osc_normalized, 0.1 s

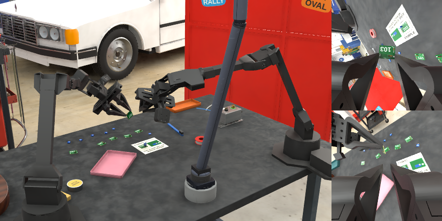R 356 37 168, 66 27 -70, -3 -92 -38, 14. L 438 68 142, -18 -75 -63, 48 49 -72, 29. Camera -1039 641 783, 83 -42 -38, -45 -89 -1

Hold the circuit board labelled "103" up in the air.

[0.039, 0.041, 0.005, -0.050, -0.035, 0.086, 0.58, 0.000, 0.000, 0.000, 0.000, 0.000, 0.000, 0.28]
